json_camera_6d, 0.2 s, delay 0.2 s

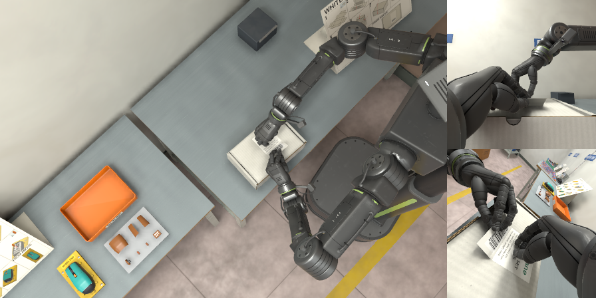R 161 -29 1502, 9 30 95, -75 64 -13, 5, tips 12 30 104, 18 48 105, 4 47 104, -11 49 102, -23 51 92. L 196 12 1480, 4 -80 60, 70 45 55, 0, tips 11 -33 104, 19 -39 104, 5 -45 106, -8 -36 47, -18 -35 43. Base. Camera 1540, -7 -27 -96
{"right": {"position": [0.161, -0.029, 1.502], "rotation": [0.650, 0.703, -0.290, -0.754, 0.643, -0.131], "gripper": 0.005, "thumb": [0.012, 0.030, 0.104], "index": [0.018, 0.048, 0.105], "middle": [0.004, 0.047, 0.104], "ring": [-0.011, 0.049, 0.102], "little": [-0.023, 0.051, 0.092]}, "left": {"position": [0.196, 0.012, 1.480], "rotation": [0.710, -0.399, -0.580, 0.703, 0.448, 0.552], "gripper": 0.000, "thumb": [0.011, -0.033, 0.104], "index": [0.019, -0.039, 0.104], "middle": [0.005, -0.045, 0.106], "ring": [-0.008, -0.036, 0.047], "little": [-0.018, -0.035, 0.043]}, "base": [0.000, 0.000, 0.000]}

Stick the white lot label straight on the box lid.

{"right": {"position": [0.169, -0.019, 1.508], "rotation": [0.650, 0.702, -0.293, -0.754, 0.644, -0.129], "gripper": 0.007, "thumb": [0.013, 0.030, 0.104], "index": [0.018, 0.048, 0.105], "middle": [0.003, 0.050, 0.106], "ring": [-0.011, 0.049, 0.102], "little": [-0.023, 0.051, 0.092]}, "left": {"position": [0.196, 0.012, 1.480], "rotation": [0.710, -0.399, -0.580, 0.703, 0.448, 0.552], "gripper": 0.000, "thumb": [0.015, -0.047, 0.099], "index": [0.016, -0.031, 0.101], "middle": [0.005, -0.040, 0.103], "ring": [-0.008, -0.036, 0.047], "little": [-0.018, -0.035, 0.043]}, "base": [0.000, 0.000, 0.000]}
